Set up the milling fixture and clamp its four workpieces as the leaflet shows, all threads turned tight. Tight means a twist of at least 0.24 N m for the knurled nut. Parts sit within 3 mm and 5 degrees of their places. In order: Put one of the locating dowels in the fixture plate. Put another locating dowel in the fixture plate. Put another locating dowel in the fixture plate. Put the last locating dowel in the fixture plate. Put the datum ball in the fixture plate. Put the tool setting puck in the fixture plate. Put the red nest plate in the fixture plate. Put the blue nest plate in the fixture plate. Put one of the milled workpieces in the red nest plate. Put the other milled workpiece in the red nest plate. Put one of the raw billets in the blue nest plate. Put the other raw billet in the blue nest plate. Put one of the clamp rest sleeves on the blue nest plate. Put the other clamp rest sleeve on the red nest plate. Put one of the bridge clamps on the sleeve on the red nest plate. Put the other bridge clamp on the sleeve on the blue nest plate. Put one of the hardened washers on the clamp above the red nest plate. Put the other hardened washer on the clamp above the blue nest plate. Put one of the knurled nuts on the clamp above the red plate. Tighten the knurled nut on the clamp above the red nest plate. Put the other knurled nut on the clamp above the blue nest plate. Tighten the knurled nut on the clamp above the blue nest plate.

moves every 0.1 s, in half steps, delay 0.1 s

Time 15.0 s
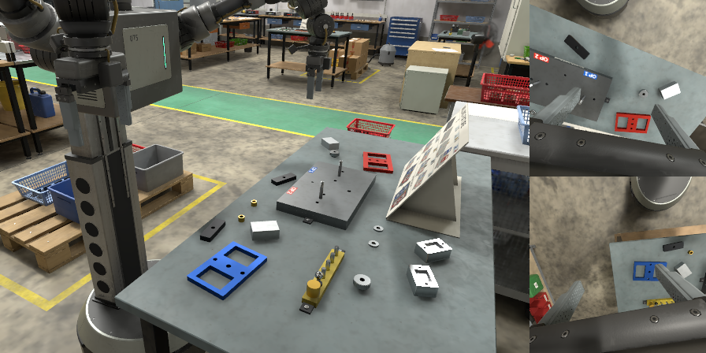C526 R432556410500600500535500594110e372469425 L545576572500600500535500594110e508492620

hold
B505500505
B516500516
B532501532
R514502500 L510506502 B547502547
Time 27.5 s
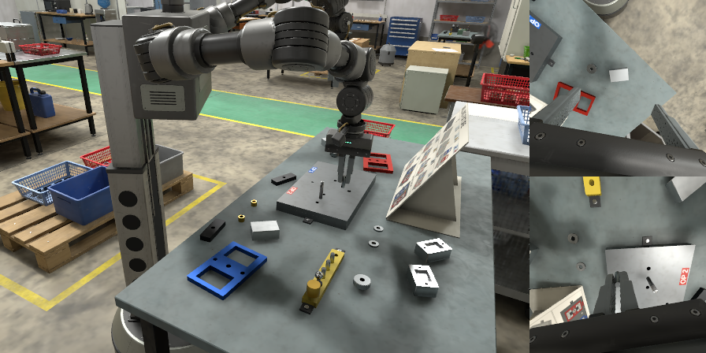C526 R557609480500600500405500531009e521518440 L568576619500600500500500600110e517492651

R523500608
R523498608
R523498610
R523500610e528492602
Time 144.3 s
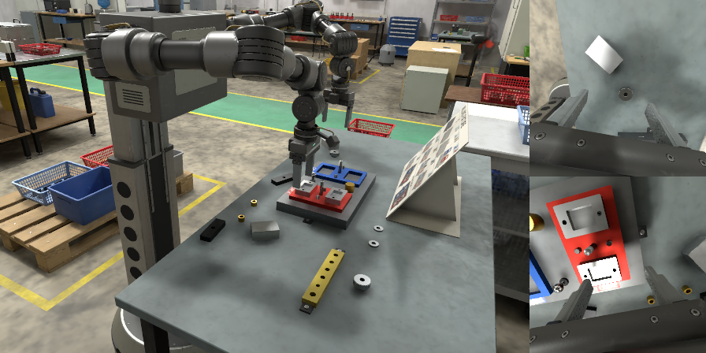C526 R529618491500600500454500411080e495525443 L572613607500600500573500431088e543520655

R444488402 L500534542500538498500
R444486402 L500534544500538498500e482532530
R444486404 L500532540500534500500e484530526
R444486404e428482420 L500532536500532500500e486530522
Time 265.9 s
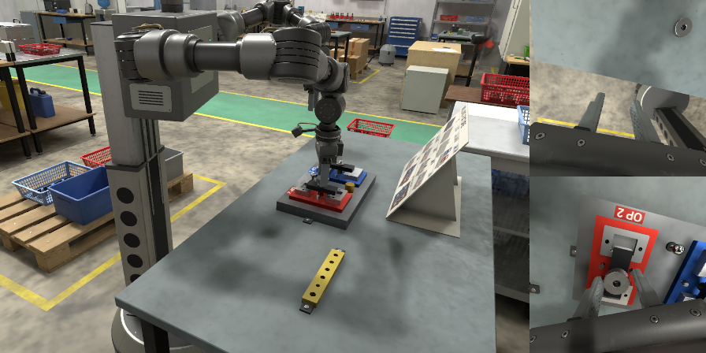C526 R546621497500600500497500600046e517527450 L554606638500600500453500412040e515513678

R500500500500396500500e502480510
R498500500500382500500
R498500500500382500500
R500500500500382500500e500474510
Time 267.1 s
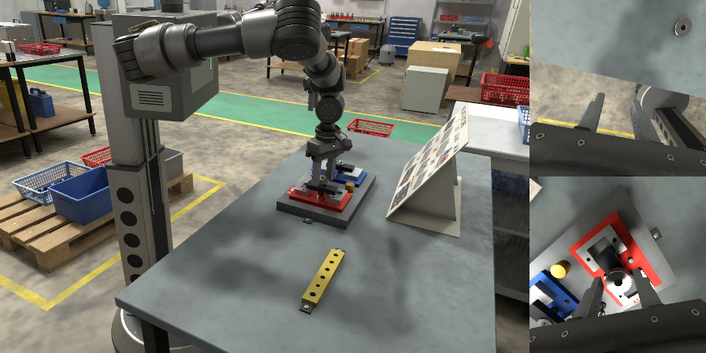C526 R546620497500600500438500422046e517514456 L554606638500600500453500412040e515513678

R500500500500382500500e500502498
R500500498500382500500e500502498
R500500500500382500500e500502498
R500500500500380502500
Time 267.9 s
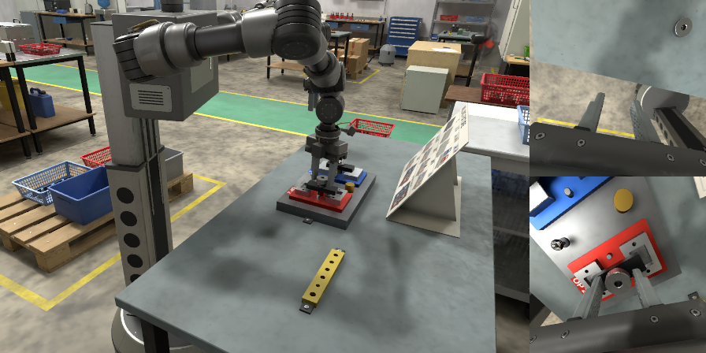C526 R546620497500600500584500445046e517514456 L554606638500600500453500412040e515513678

R500500498500380500500e500506496
R500498500500380500500
R498500500500382502500e500504496
R500500500500382500500
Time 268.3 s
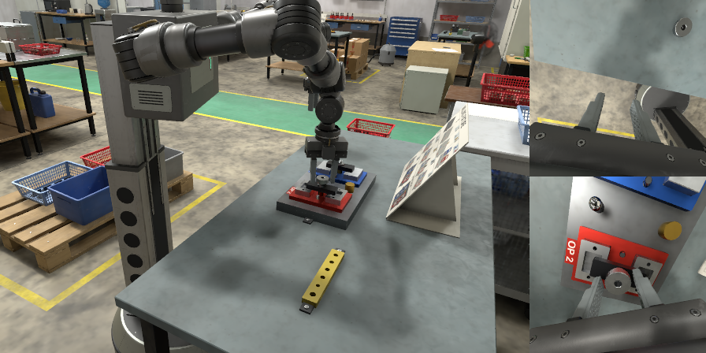C526 R546620497500600500597500525046e517514456 L554606638500600500453500412040e515513678

R500500500500406500500
R500500500500450500500
hold
hold
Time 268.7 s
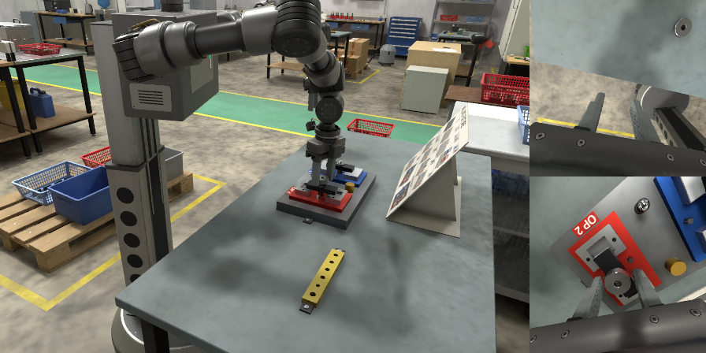C526 R546620497500600500577500563046e517513457 L554607638500600500453500412040e515513678

R500500500500502500460
R500500500500500500460
R500500500500500500460
R500500500500500500490
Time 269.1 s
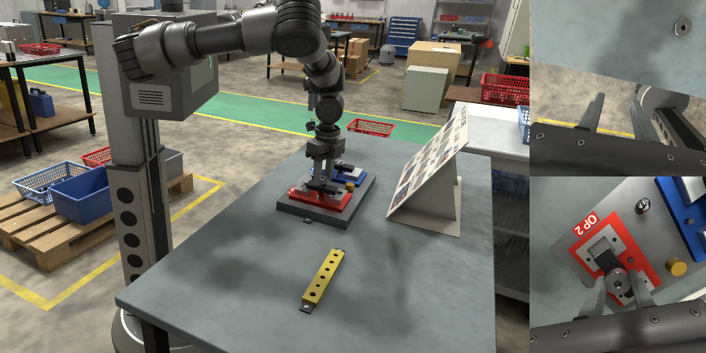C526 R546621497500600499577500563035e517513457 L554606638500600500453500412040e515513678

R500500500500524500490
R500500500500564500490
R500500500500596500500
R500500500500608500500
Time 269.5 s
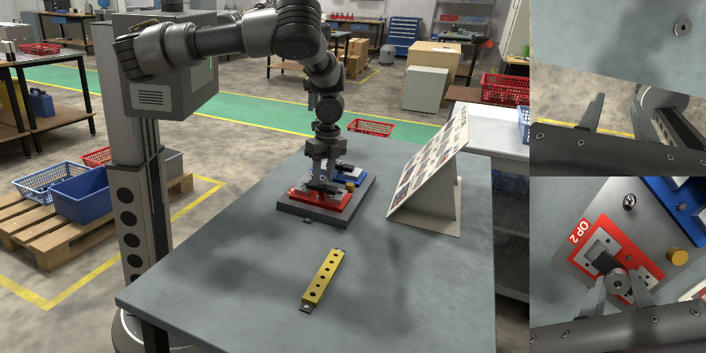C526 R546621497500600499595501530035e517516456 L554607638500600500453500412040e515513678

R500500500500610500500
R500500500500612498500
R500500500500610498500
R498500500500610498500
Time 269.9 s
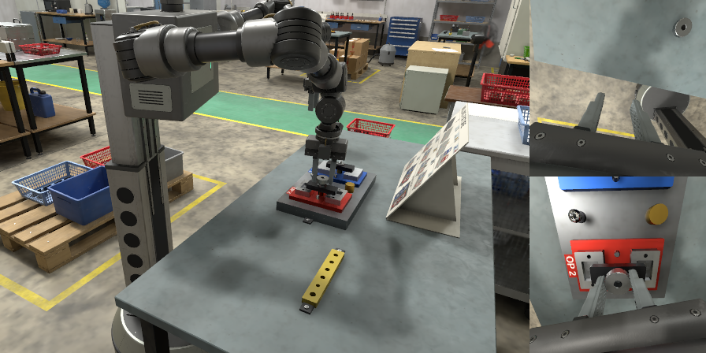C526 R546621497499600500589500455035e517521452 L554607638500600500453500412040e515513678

R498500500500610498500
R498500500500610500500e498516490
R498500500500610500500
R498500500500610500500
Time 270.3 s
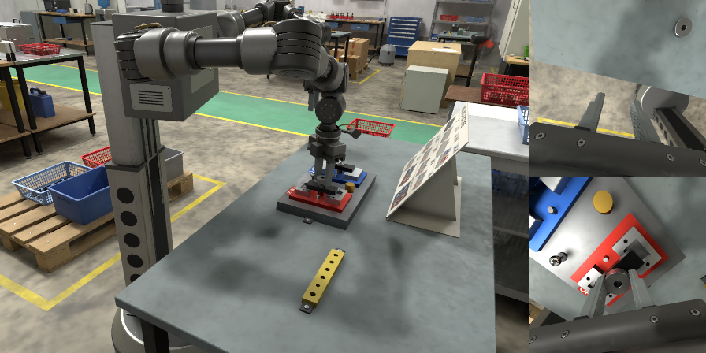C526 R546621497500600500533500406035e517525450 L554607638500600500453500412040e515514678

R498500500500612500500e500514496
R498500502500610500500e500498500
R498500502500610500500
R498500502498610500500e500498500
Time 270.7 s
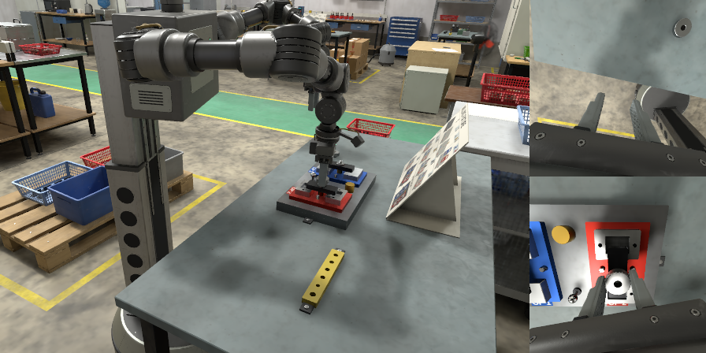C526 R546621497500600500457500410035e517526450 L554607638500600500453500412040e515514678

R498500502500610500500e500498500
R498500502500610500500
R498500502500610500500e500498500
R498500504500610500500
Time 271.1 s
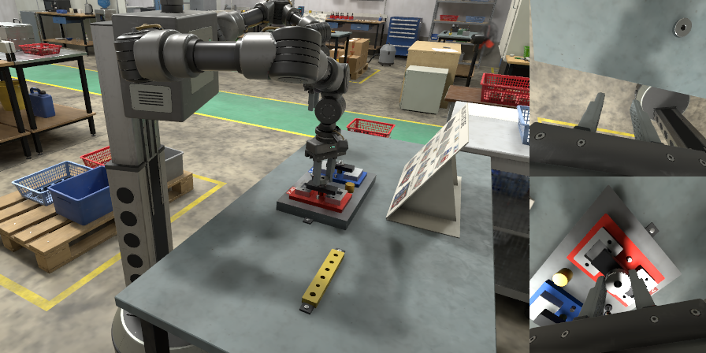C526 R546621497500600500406500466035e517527449 L554607637500600500453500412040e515514678

R500500504500610500500e502496506
R500500504500610500500e502496506
R500500504500604500500
R500500504500598500500
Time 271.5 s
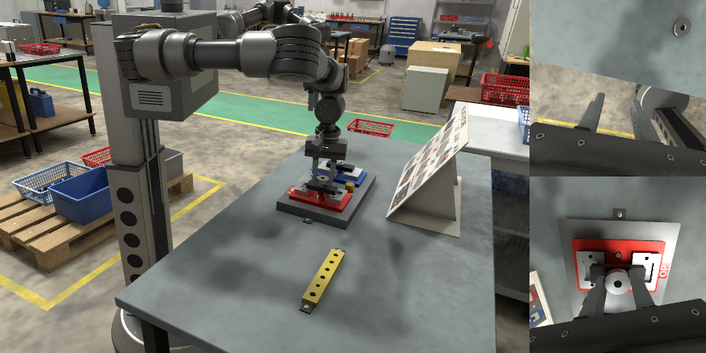C526 R546621497500600500408500539035e517526450 L554606637500600500453500412040e515513678

R500500502500590500500e500498500 L500500502
R498500500500582500500 L500498500
R498500500500570500500
R498500500500562500500e498506492
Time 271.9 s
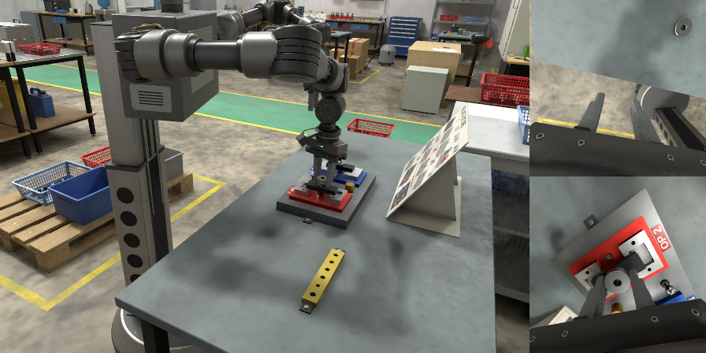C526 R546621497500600499442500582036e517527450 L554606638500600500453500412040e515513678

R498500500502550500500
R498500500500538500500 L498500500
R498500502500524500500
R500500502500512500500
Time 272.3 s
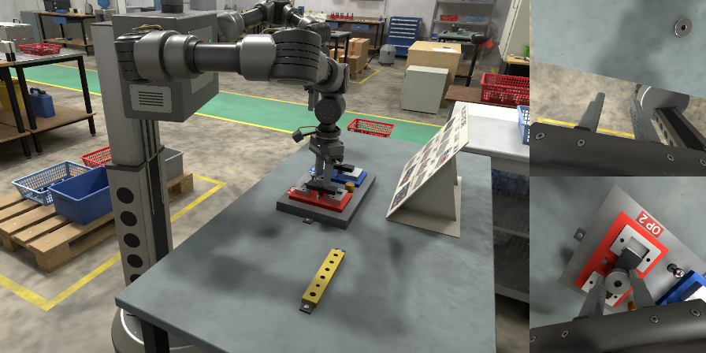C526 R546621497500600500466500594035e517528449 L554606638500600500453500412040e515514678

hold
hold
R498500500500512500500
R498500500500522500500e500494500
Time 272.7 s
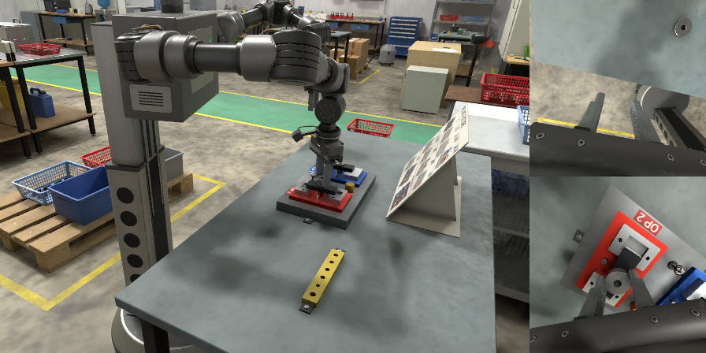C526 R546621497500600500470500595035e517528449 L554607638500600500453500412040e515514678

R498500502500520500500
R500498502
hold
hold
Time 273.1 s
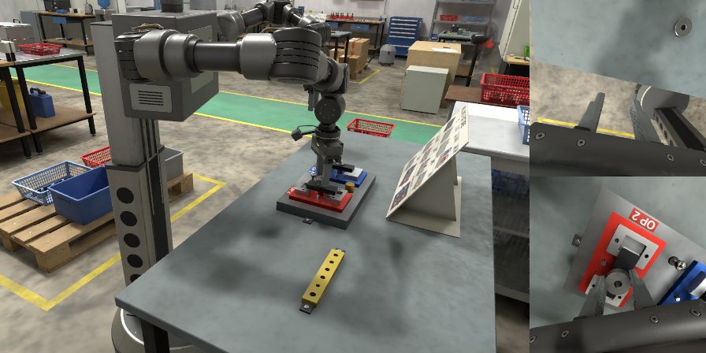C526 R546621497500600500477500597035e517527450 L554607638500600500453500412040e515514678

R500498502500502500511
hold
hold
hold
hold
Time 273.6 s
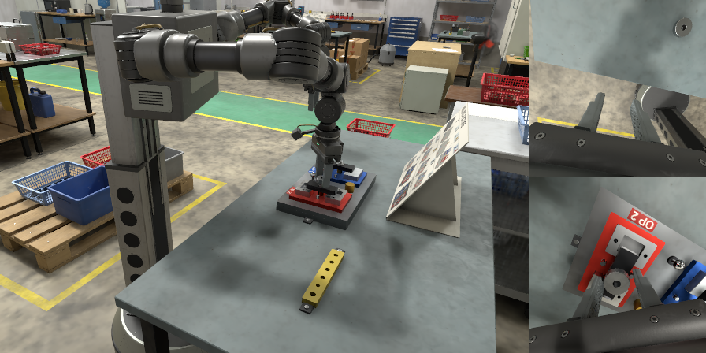C526 R546621497499600500478500598046e517527450 L554607638500600500453500412040e515513678

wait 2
R500488500 L502502494500496500512
R500474498 L506506484500492500500
R498456490e492458492 L514514468500486500500
R490448478500496500500e484440482 L520522454500480500500
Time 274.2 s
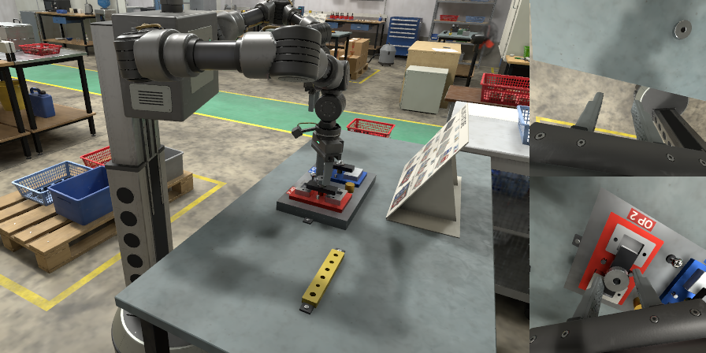C526 R546617497500600500478500598046e516524449 L555607636500600500457500410052e518514676

R480456448500490500500e472446456 L528530436500474500500
R468472420500482500500e458466426 L534536424500468500500
R460486400500480500500e448480412 L536538416500464500500
R459492392500478500500e442488410 L536540412500462498500
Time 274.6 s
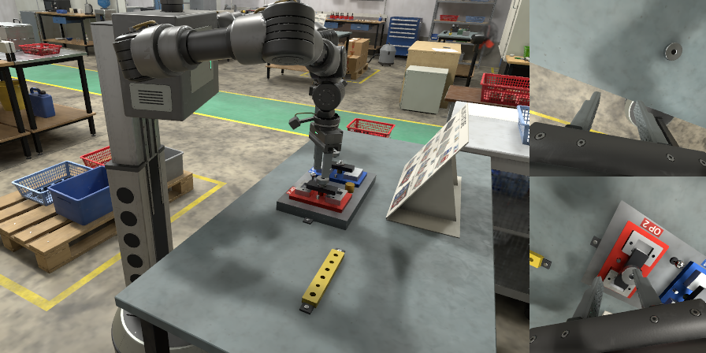C526 R541609485500600500470500595046e509515437 L561614623500600500475500403052e529517663

R459494392500478502500e436492410 L536540412500462498500
R458494396500478502500e434494418 L536538418500464498500
R456494398500478502500e430494424 L532536428500468500500
R456492396500478500500e424496426 L528534436498472500500
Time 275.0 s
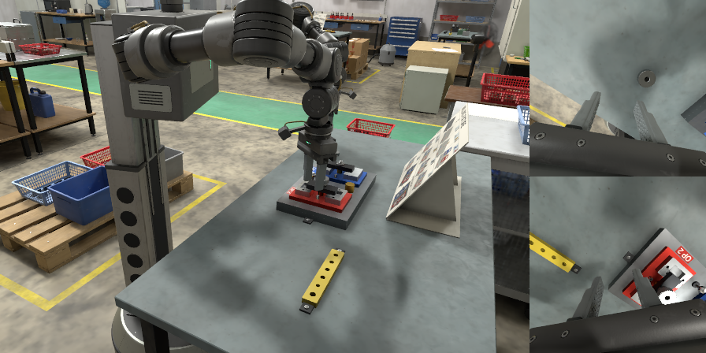C526 R533608463500600500455500590046e495514419 L568622606500600500501500400052e538523647

R458494396500480500500e422498432 L520532450498478500500
R458494396500480500500 L516530464500484498500
R460494400500480500500 L510526480500490498500
R462494408498480500500 L504520490
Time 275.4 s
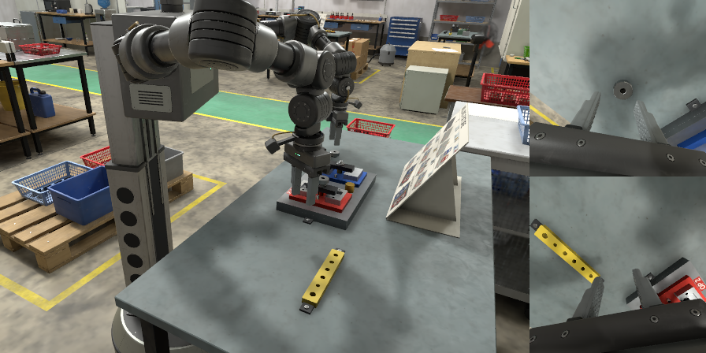C526 R524607442500600501443500582046e478514406 L572629596500600500515500401052e542529639

R468496424498484502500 L502512498
R476496442498488502500
R486496462500492500500
R490498474
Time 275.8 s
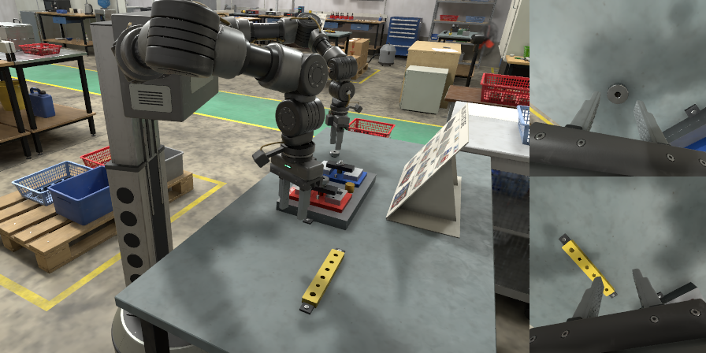C526 R519606428500600500434500575046e469516400 L573631595500600500516500401052e542530638

R494500486500498500500
hold
hold
hold
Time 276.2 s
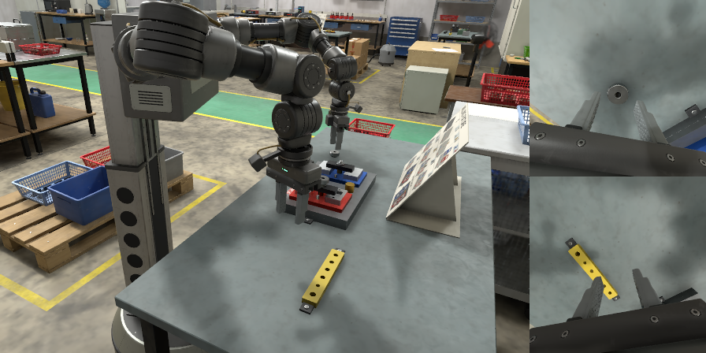C526 R518606425500600500433500574046e467516399 L573631595500600500516500401052e542530638

hold
L500510500
L500524502
L500536502
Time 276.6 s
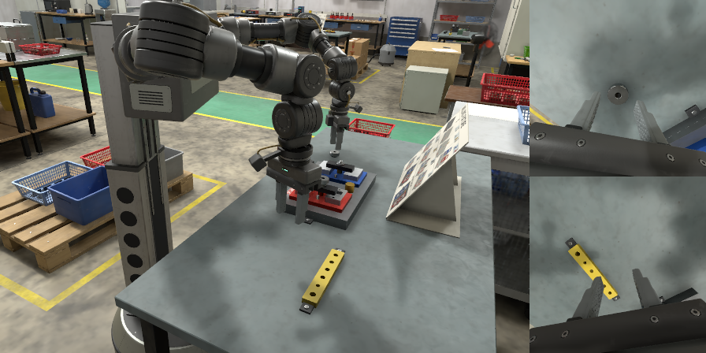C526 R518606425500600500433500574046e467516399 L573632595500600500516500401052e542532638

L502540500
L500534500
L500522500
hold
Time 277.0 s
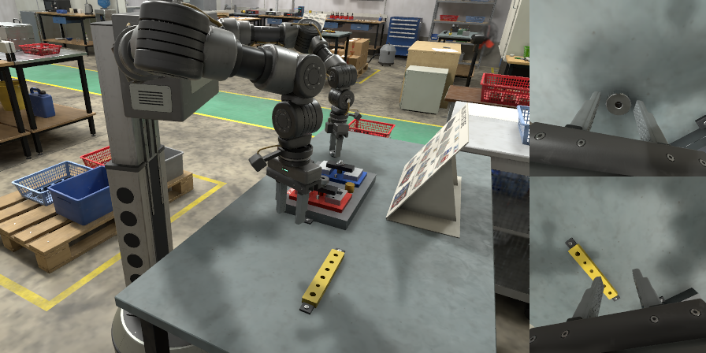C526 R518606425500600500433500574046e467516399 L573639596500600500516500401052e542536637

L500502500
hold
L500500500500500500460
L500500500500498500460
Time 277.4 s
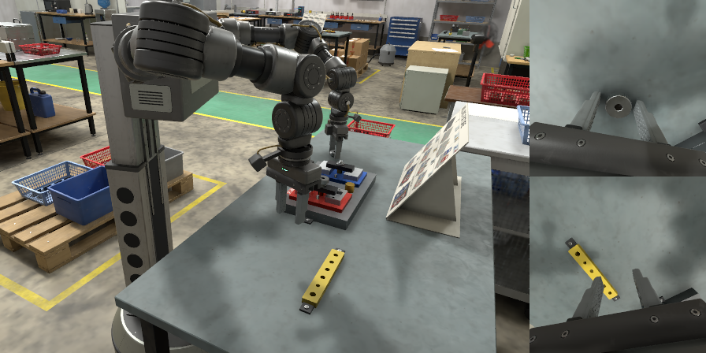C526 R518606425500600500433500574046e467516399 L573640596500600500516500401052e542536637

L500500500500500500460
L500500500500500500460
L500500502500500500490
L500500500500500500490
L500500500500500500490
